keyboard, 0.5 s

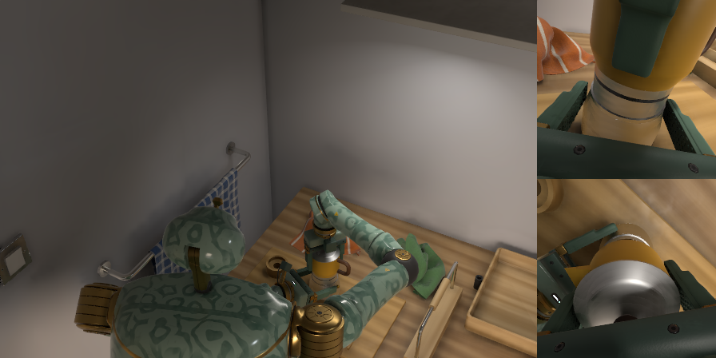R 105 1416 1370, 0 100 0, 94 0 34, 85. L 100 1488 1366, 85 18 50, 51 0 -86, 87. Base. Camera 1546, -3 63 78, 100 4 0

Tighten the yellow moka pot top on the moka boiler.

R> r2 w1 z25 L> x12
